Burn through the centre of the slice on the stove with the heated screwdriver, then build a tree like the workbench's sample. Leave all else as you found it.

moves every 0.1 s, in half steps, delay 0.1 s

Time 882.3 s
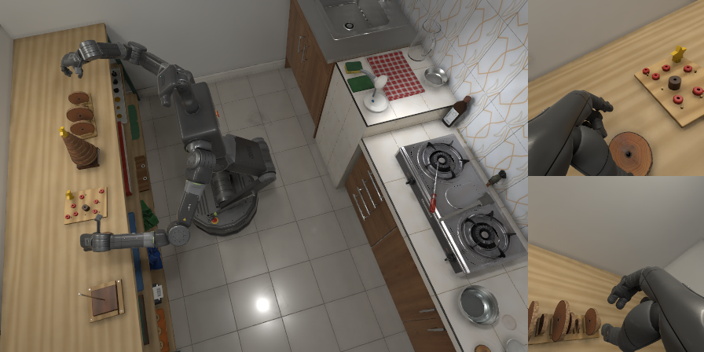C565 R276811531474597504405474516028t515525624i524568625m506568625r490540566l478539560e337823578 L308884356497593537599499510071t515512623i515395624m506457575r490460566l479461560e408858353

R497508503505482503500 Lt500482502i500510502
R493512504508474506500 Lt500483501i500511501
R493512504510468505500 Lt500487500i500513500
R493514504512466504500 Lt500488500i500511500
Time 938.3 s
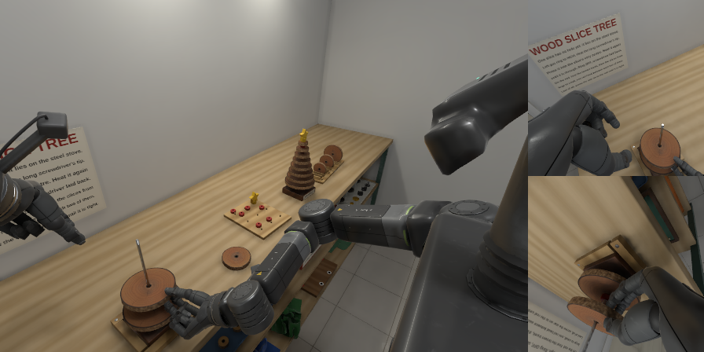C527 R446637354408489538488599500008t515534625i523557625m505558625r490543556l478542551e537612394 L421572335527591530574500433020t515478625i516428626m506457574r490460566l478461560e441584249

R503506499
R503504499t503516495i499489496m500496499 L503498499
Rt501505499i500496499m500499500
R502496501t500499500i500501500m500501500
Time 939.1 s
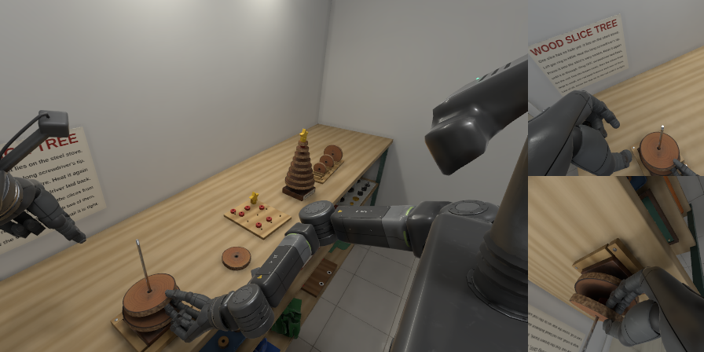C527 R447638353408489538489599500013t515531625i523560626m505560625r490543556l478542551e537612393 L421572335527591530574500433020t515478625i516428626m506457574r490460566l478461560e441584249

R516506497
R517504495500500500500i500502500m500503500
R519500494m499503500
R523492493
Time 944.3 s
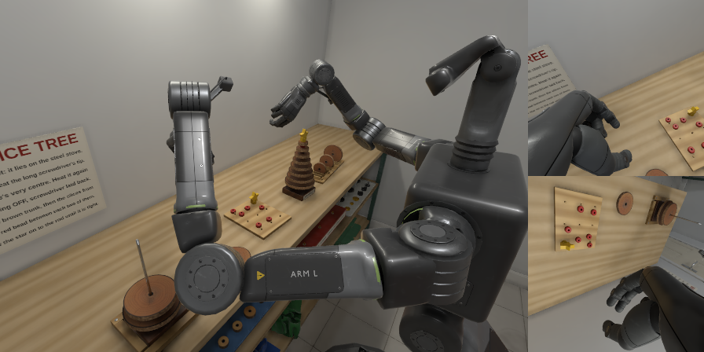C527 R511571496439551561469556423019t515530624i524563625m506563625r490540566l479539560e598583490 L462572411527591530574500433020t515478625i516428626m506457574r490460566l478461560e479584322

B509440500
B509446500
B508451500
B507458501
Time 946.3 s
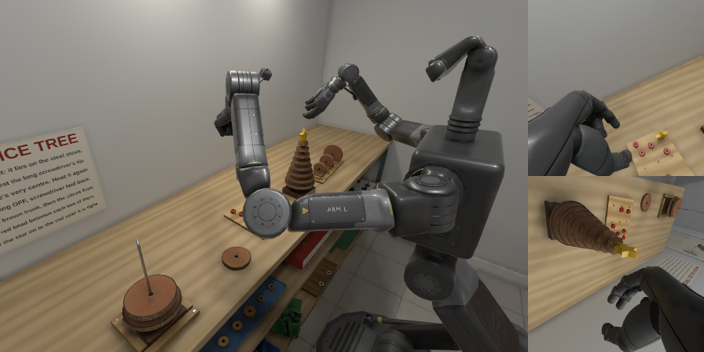C527 R549578546440557556464543418027t515526624i524568625m506568625r490540566l479539560e635589533 L481572447527591530574500433020t515478625i516428626m506457574r490460566l478461560e500584361

R588530562480508504500
R587530562482508502500
R587532560482508502500 L503502497500498500500
R587530560480508504500 L509524499500490500500
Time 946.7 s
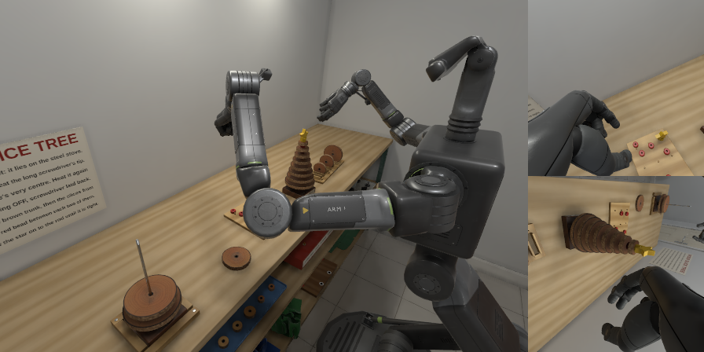C527 R568585559442563551458530415027t515526624i524568625m506568625r490540566l479539560e654594533 L481572447527591530574500433020t515478625i516428626m506457574r490460566l478461560e500584361

R587530562480508504500 L517550500500482500500
R587530562482508502500 L523576500500474500500
R587530560482508502500 L530590500500468500500
R587530562480508502500 L534600501500464500500
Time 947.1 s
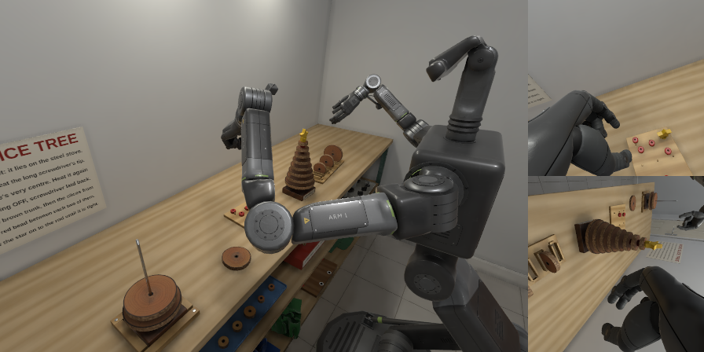C527 R586592572443568545452517414027t515526624i524568625m506568625r490540566l479539560e668595531 L485585448522591534583501445020t515478625i516428626m506457574r490460566l478461560e501590357

R585530561480508502500 L534604501500464500500
R576536554482508502500 L533606503500464500500
R568542547487508502500 L533606503500464500500
R550552534491506501500 L531602502501466498500
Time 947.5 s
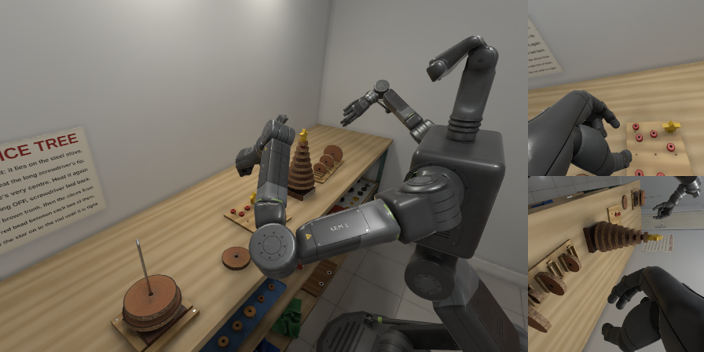C527 R603600584443573538447503415027t515526624i524568625m506568625r490540566l479539560e674595529 L491607449512591539595501469020t515478625i516428626m506457574r490460566l478461560e504601353

R533562522494504500500e515508493 L525598500501472498500e516546501
R514570507 L517594500500482500500e518540496
R506576500 L509590499500488500500e520538492
R499576496500500500500 L505582498
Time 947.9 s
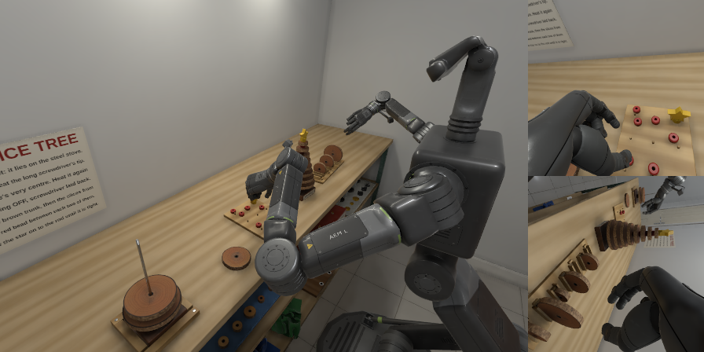C527 R610614589444574536445500416027t515526624i524568625m506568625r490540566l479539560e677597528 L496628450505591540599500486020t515478625i516428626m506457574r490460566l478461560e508611353

R499574497 L501576496
R499562497 L499564497
R499550497 L499550497
R501526498 L501528498
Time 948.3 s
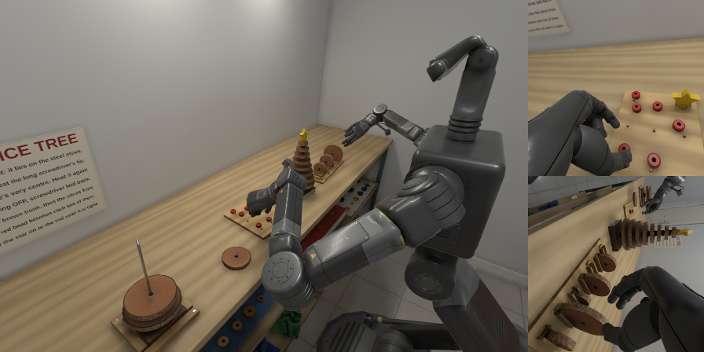C527 R609629589444574536445499416027t515526624i524568625m506568625r490540566l479539560e678602526 L496643450505591540599500488020t515478625i516428626m506457574r490460566l478461560e512618350

hold
hold
hold
hold
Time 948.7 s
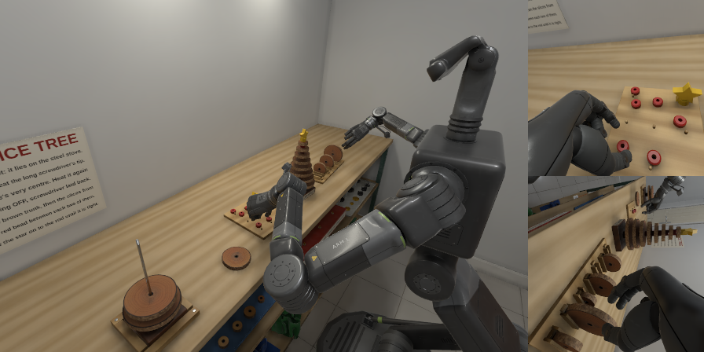C527 R610632589444574536445500416027t515526624i524568625m506568625r490540566l479539560e678604525 L496646449505591540599500488020t515478625i516428626m506457574r490460566l478461560e513619349

hold
R497496497 L499498497
R496496494
L497498497
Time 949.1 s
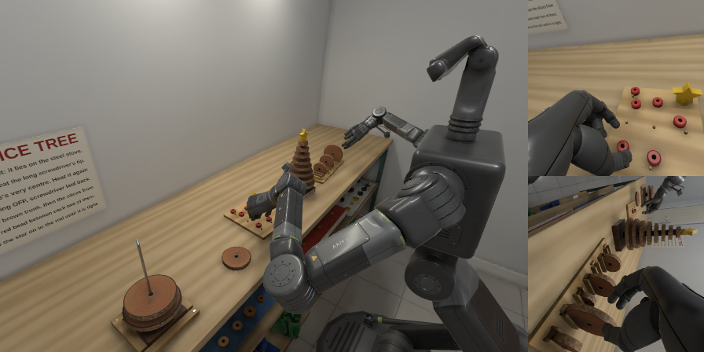C527 R609631589444574536445500416027t515526624i524568625m506568625r490540566l479539560e678604525 L496645449505591540599500488020t515478625i516428626m506457574r490460566l478461560e513619349

hold
hold
R494508504 L499510497
R487518508 L499522496
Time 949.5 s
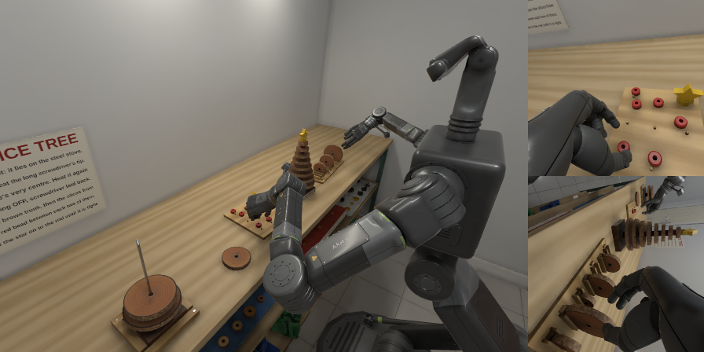C527 R609632588444574536445500416027t515526624i524568625m506568625r490540566l479539560e678604525 L496646449505591541599500488020t515478625i516428626m506457574r490460566l478461560e513619349

R482524511 L498532495
R482522511 L497534497
R485518507 L499530497
R490510503501500498500 L501524498e503502499
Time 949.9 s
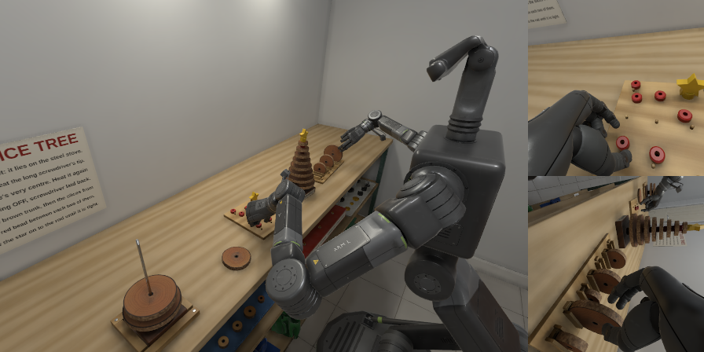C527 R605637591444574536445499416027t515526624i524568625m506568625r490540566l479539560e673606526 L495652449505591540599500488020t515478625i516428626m506457574r490460566l478461560e515621348

R496504501 L501518496
Rt500503500i500497500m500497500 L499514496t500496500i500503500
R499498497t500505500i500495500m500495500 Lt500494500i500509500
R499498497i500495500m500495500 L501504498i499505500
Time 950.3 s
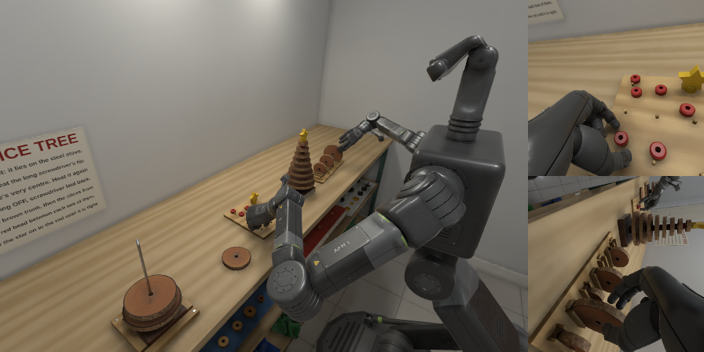C527 R604638592444575536446500416025t515527624i524567625m506567625r490540566l479539560e671606527 L495656449505591540599500488018t515476625i516430626m506457574r490460566l478461560e516622347

Rt500504500i500495500m500495500 Lt500494500i500506500
Rt500503500i500495500m500495500 Lt500495500i500504500
Rt500503500i500495500m500495500 Lt500497499i500505499
Rt500504500i500495500m500495500 Lt500492498i501509498m500500497r500500497l501499498
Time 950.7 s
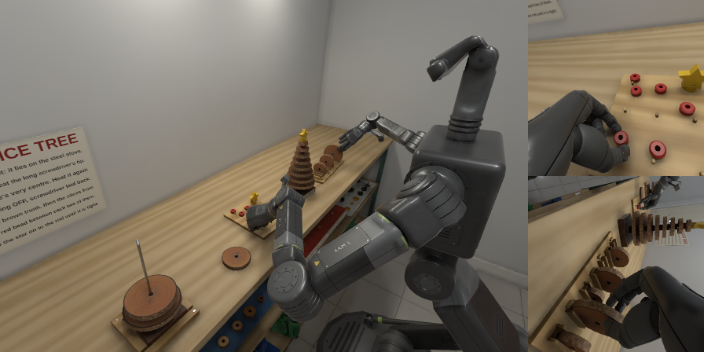C527 R604639592444575536445500416013t515532624i524560625m506560626r490540566l479539560e671606527 L495657449505591540599500488009t516471625i516436626m506457574r490460566l478461560e516622347

Rt500504500i500495500m500494500 Lt500494498i501506498
Rt500503499i499498499m500498499 Lt500495499m500500497r500500497l501500497
Rt501511496i498495498m500495497r500500498l500500498 Li500504499m500500497r500500497l500500498
Rt502520493i498492496m500493495r500500497 Lr500499498l500500498
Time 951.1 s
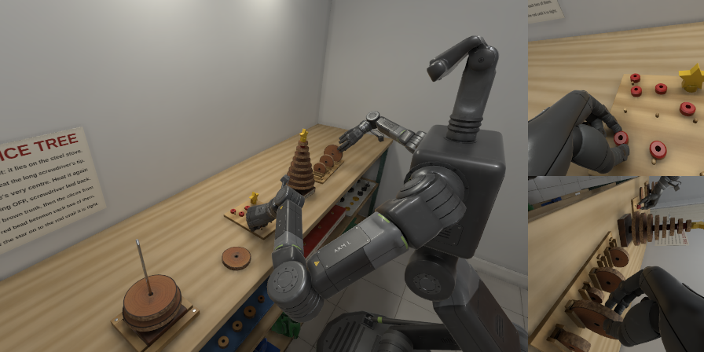C527 R604638592444575536446500416010t515532625i524558626m506557626r490540566l479539560e671606527 L495657449505591540599500488007t515470624i516438625m506456571r490460563l479461557e516622347

Rt502521492i498490496m499491495l501500497 Lr500499498
Ri498489496m499490495r500500497
Rr500500497l501501497 L499498497
R501488498t502520493r500500497 L499492497
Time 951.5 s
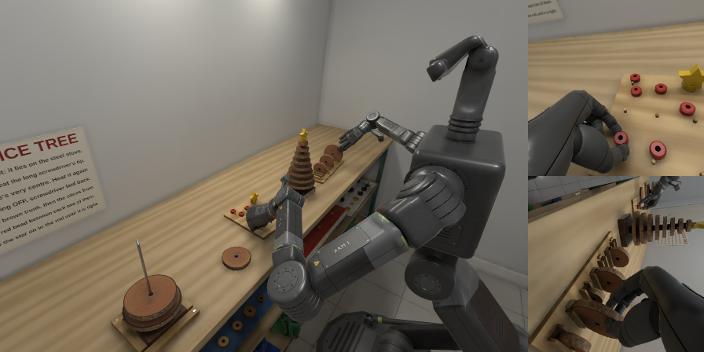C527 R604639592444575536446500416008t515534624i523557625m506557625r490540562l479539556e671606527 L495657449505591540599500488007t515470624i515438626m506456569r490459561l479460555e516622347

R501480498r500500497l500500498 L499484497
R501464498r500500497l500500498 L501470498
R501448498 L501456498
R501426498r499501498l500501498 L501438498
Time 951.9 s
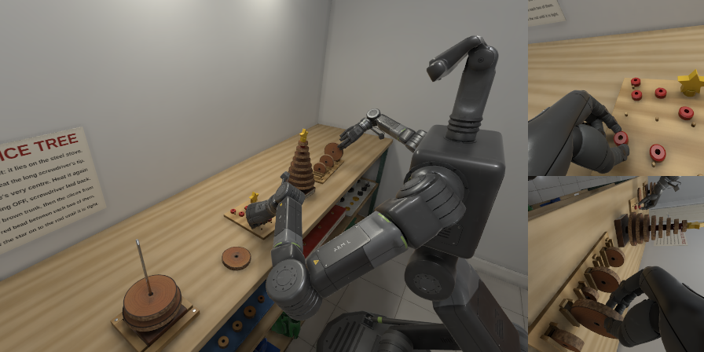C527 R604634592444575536446500416008t515534624i523557625m506557625r491540559l479540553e671605527 L495653449505591540599500488007t515470624i515438626m506456569r490459561l479460555e515622347

R499410497 L501424498
R499396497 L499410497498500499500e474464519
R501388498r500501499l500501499 L498400499498502499500
R501384498 L494396500500506500500
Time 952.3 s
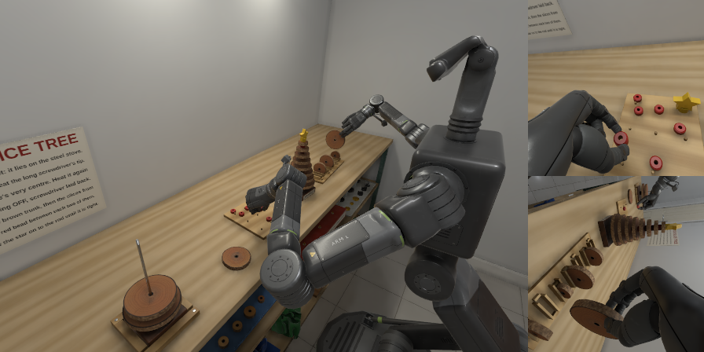C527 R604615592444575536446500416008t515534624i523557625m506557625r490541557l479541552e670599529 L495636449505592540599500488007t515470624i515438625m506456569r490459561l479460555e511616350

R501386498 L492402499500512500500
R499384496i499490496r500501499 L483406500500520500500
R498386495 L477410500501528498500
R495394490504498501500 L472412501501534498500
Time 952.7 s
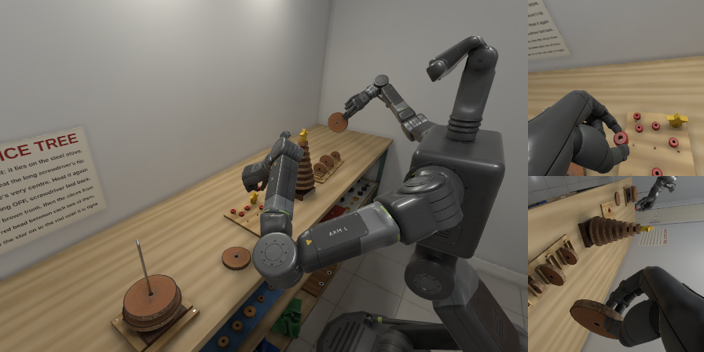C527 R604588592444575536446500416008t515534624i524557625m506557625r490542556l478542551e662586534 L492613450511592539597500474007t515470624i515438625m506456569r490459561l479460555e506605353

R488404481508496501500e478452507 L470414500502536501500e485452501
R476430466515492499500 L470414500502536501500e485452506
R465452450523490500500 L470414500502536501500
R453476435530486500500 L472414503500538500500
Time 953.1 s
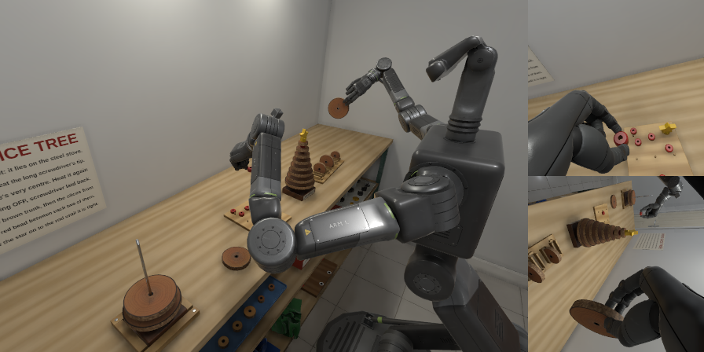C527 R599573586443571541450509414008t515534624i524557625m506557625r490542556l478542551e660581534 L486595450521591535586500449007t515470624i515438625m506456569r490459561l479460555e503596355

R447488427532484499500 L472416503500538500500
R444494423534482499500 L472418503502536501500
R441494420536480500500 L472422503502534501500
R441494420536480500500 L477432500500528500500
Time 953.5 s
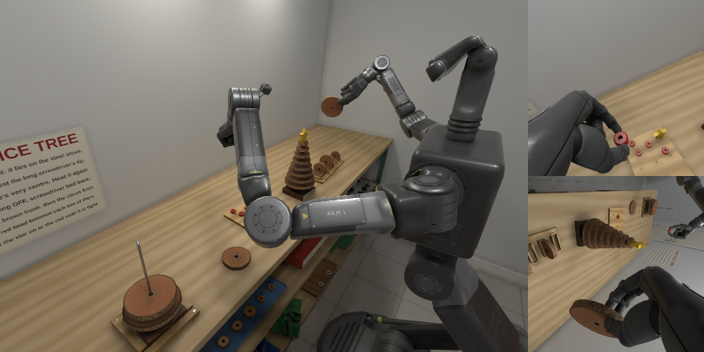C527 R587571571438560550461532414008t515534624i524557625m506557625r490542556l478542551e662587534 L480579451530591528570500428007t515470624i515438625m506456569r490459561l479460555e501586363

R443494421534482499500 L481446500500522500500
R444496423534482499500 L490470499501512503500
R442496423534482499500 L499488497501504503500
R442496423534482499500
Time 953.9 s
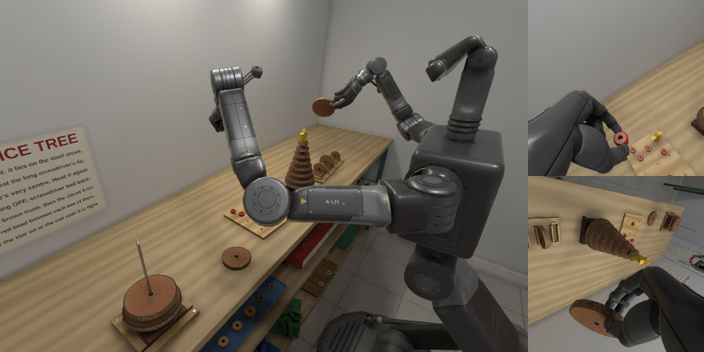C527 R576571557433549555471551419008t515534624i524557625m506557625r490542556l478542551e660589534 L478571452532591525562500421007t515470624i515438625m506456569r490459561l479460555e500581367

R444494423535482497500
R444494423537482498500
R443494425536482500500
R443496425534482499500
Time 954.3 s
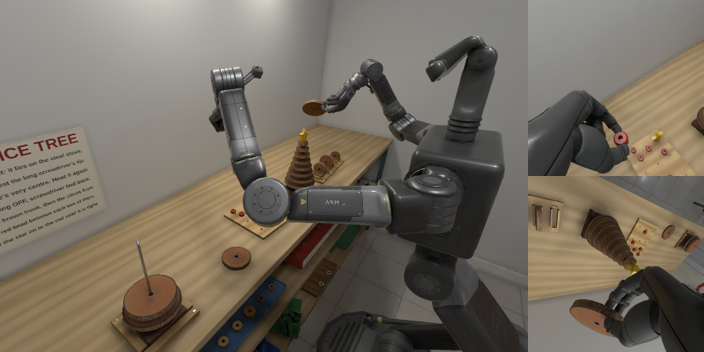C527 R563569542426535557482571432008t515534624i524557625m506557625r490542556l478542551e652589534 L478571451532591525562500421007t515470624i515438625m506456569r490459561l479460555e500581367

R443496425535482497500
R443496425535482497500
R443494425534482499500
R445494426534482499500
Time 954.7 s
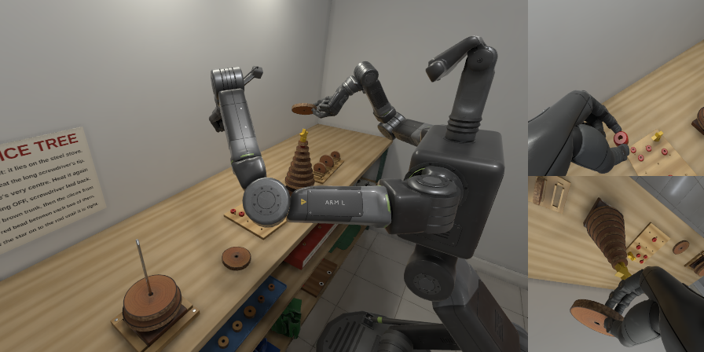C527 R549568524418521554491588454008t515534624i524557625m506557625r490542556l478542551e636587533 L478571451532592525562500421007t515470624i515438625m506456569r490459561l479460555e500581367

R445496426536482500500
R445496426537482498500
R445496428535482497500
R446494430534482499500
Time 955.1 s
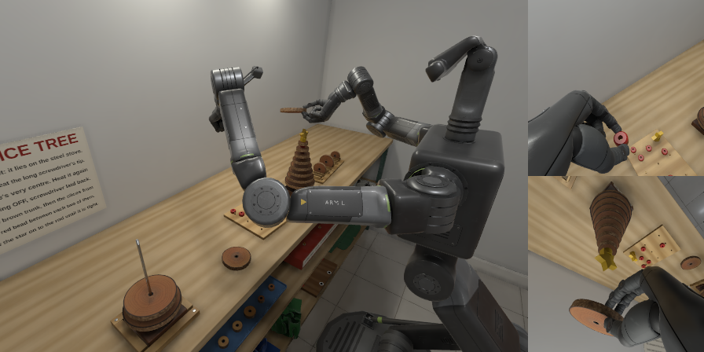C527 R538568511413510548497597474008t515534624i524557625m506557625r490542556l478542551e625585531 L478571451532591525562500421007t515470624i515438625m506456569r490459561l479460555e500581367

R448496431532482499500
R455496440528484499500
R467496455523488500500
R483496475
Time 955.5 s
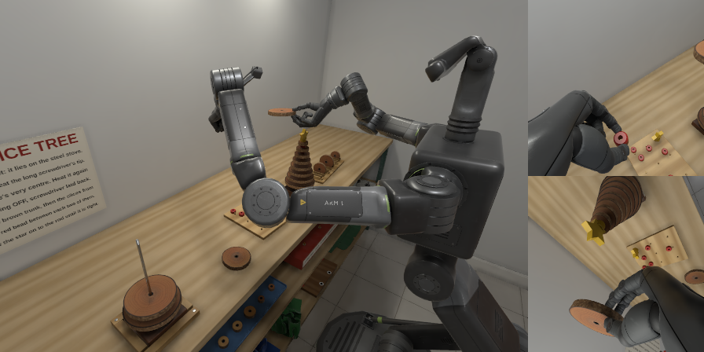C527 R527567497408502539500600496008t515534624i524557625m506557625r490542556l478542551e612580526 L478572451532591525562500421007t515470624i515438625m506456569r490459561l479460555e500581367

hold
hold
hold
hold
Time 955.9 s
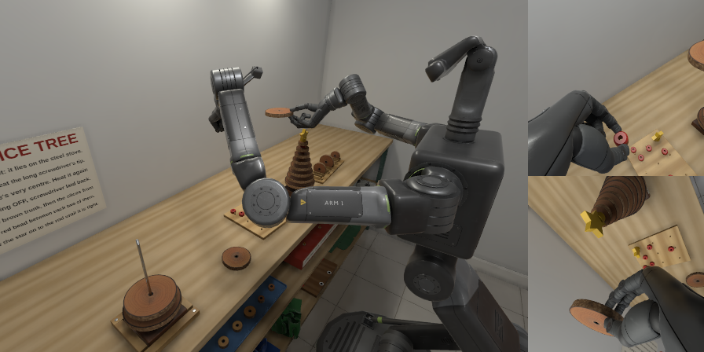C527 R525567495407500537500600500008t515534624i524557625m506557625r490542556l478542551e609579525 L478571451532591525562500421007t515470624i515438625m506456569r490459561l479460555e500581367

hold
R504500501
R506500502 L504498501
hold
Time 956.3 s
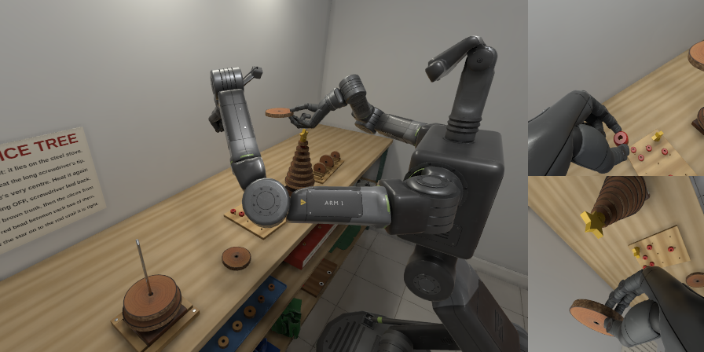C527 R525567495407500537500600500008t515534624i524557625m506557625r490542556l478542551e609579525 L478572451532591525562500421007t515470624i515438625m506456569r490459561l479460555e500581367

hold
hold
hold
B500503500
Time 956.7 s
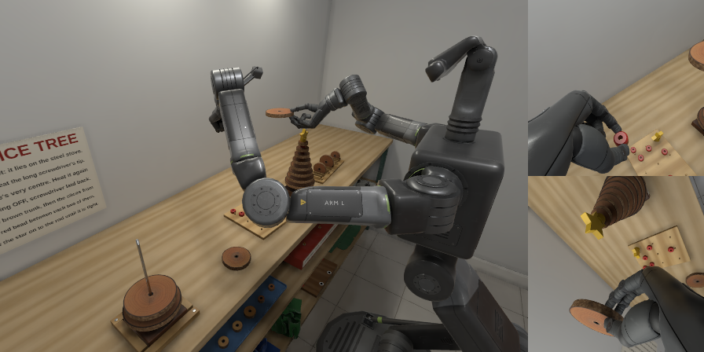C527 R526567495407500537500600499008t515534624i524557625m506557625r490542556l478542551e610579525 L478572451532591525562500421007t515470624i515438625m506456569r490459561l479460555e500581367

B499509500
R501498498502500501500 B497517500
B496524500
L500498489501500498500 B495531500
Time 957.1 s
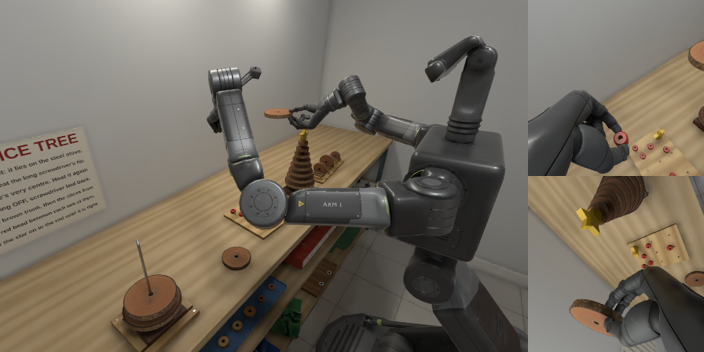C527 R524567492407500537500600500008t515534624i524557625m506557625r490542556l478542551e608579522 L476572448532592525562500421007t515470624i515438625m506456569r490459561l479460555e499581364

B494538500
B493544500
B493549500
L501498498 B492554500
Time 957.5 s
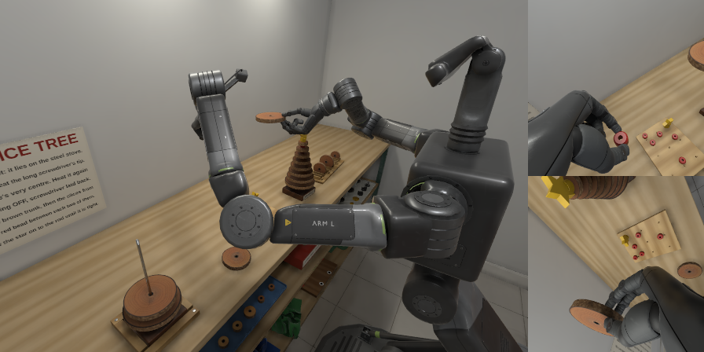C527 R514567474407500537500600500008t515534624i524557625m506557625r490542556l478542551e598579504 L467572430532591525562500421007t515470624i515438625m506456569r490459561l479460555e489581346

B491559500
B491562500
R502496494t503521492m500491496r500501500 B490565500
R501496496 B490566500
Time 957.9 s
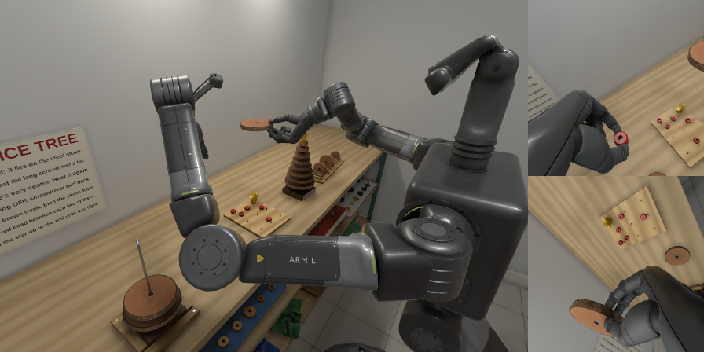C527 R503567454407500537500600500008t515534624i524557625m506557625r490542556l478542551e589579487 L456572410532591525562500421007t515470624i515438625m506456569r490459561l479460555e480581329

B490567500
B490568500
B490566500
B490565501
